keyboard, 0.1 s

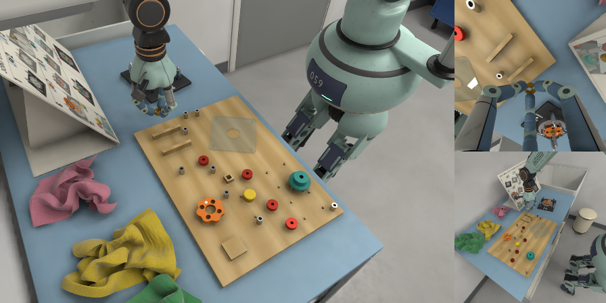R -130 538 566, -1 100 -1, -77 0 64, 16, tips 0 -16 146, 13 8 146, -14 8 146. Base. Camera 606, 4 77 64, 100 -6 0

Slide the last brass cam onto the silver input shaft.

> a4 r3 w17 q9 x15
